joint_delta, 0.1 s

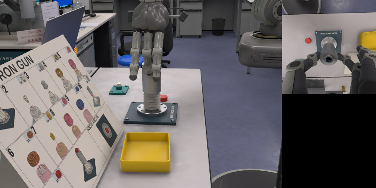R joints -29 34 38 89 -44 77 -46, 389 489 157, 0 0 -100, -11 99 0, 48, tips 0 -37 175, 30 95 177, 0 34 178, -30 103 173. Torso joints 737. Camera 109 1430 427, 30 -89 -34, -95 -31 -2

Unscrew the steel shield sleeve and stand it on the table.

R526513541498468512261486t500520494i500500500m500471490r500505496
